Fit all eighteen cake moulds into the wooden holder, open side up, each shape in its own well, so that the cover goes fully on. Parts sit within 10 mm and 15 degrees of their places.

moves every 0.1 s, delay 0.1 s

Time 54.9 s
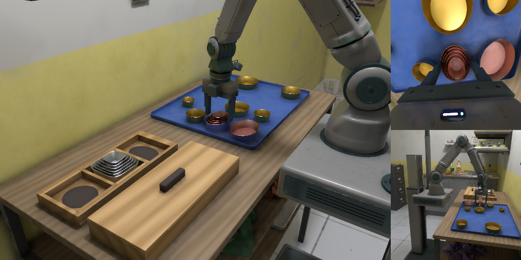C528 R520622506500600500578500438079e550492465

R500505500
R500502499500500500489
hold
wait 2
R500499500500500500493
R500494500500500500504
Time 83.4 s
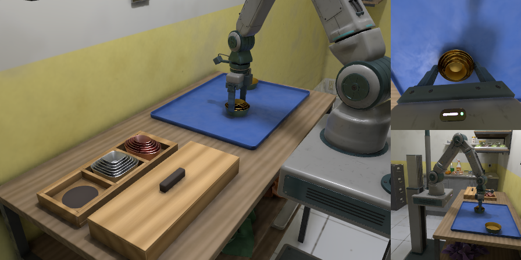C528 R538622531500600500550500587088e568493491

R500476502
R503479513
R507485527
R511492543
R515497555
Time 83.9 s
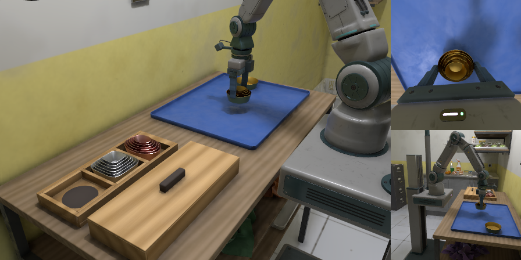C528 R539613536500600500550500587088e572489488

R516500560
R516500561
R516500561
R516500561
R516500561
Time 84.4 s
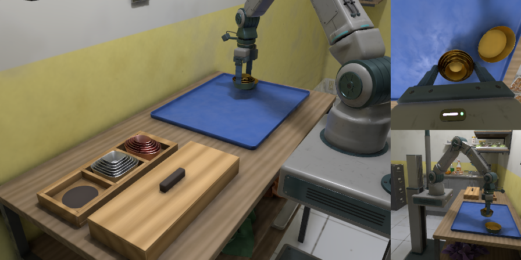C528 R548612572500600499550501587088e575500505

R516499558
R513499547
R509499534
R504498518
hold
